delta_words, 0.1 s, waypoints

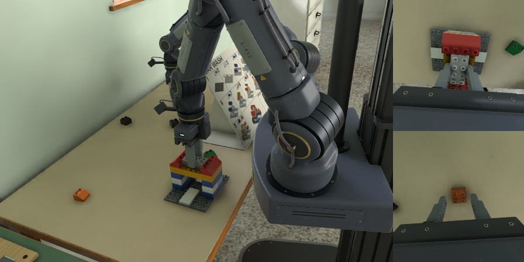R -129 596 1361, 0 100 0, 10 0 99, 48. L -42 537 796, 0 100 -1, 46 1 89, 30. Base. Camera 639, -4 49 87, 100 7 0

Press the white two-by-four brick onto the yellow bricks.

R right 0 tipaway 0 L down 3 tipaway 1 ccw 1 close 30 B500500500
